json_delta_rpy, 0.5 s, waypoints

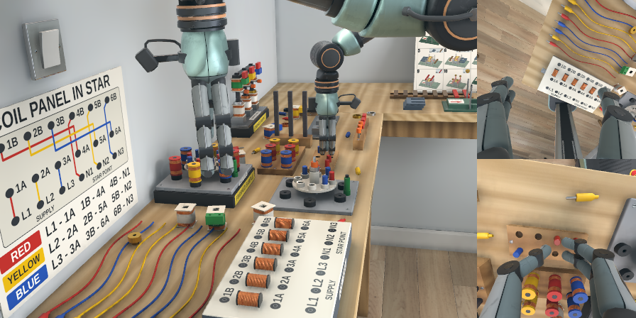R 265 -494 853, 0 0 -100, 24 97 0, 16, tips 0 -17 145, 12 16 147, -12 16 146. L 599 128 1081, 0 0 -100, 0 -100 0, 126, tips 0 75 145, 12 -74 147, -12 -74 147. Base. Camera 639 792 1288, -10 -94 -32, -99 13 -5

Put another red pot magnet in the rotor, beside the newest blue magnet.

{"right": {"position": {"x": 1.2, "y": -0.5, "z": -19.2}, "thumb": {"thumb_x": 0.0, "thumb_y": 0.7, "thumb_z": -0.1}, "index": {"index_x": 0.0, "index_y": 0.4, "index_z": -0.3}, "middle": {"middle_x": 0.0, "middle_y": 0.1, "middle_z": 0.0}}, "left": {"position": {"x": -0.2, "y": -0.3, "z": 0.1}}, "base": {"forward": -0.1, "left": -0.1, "turn_left": 0.0}}
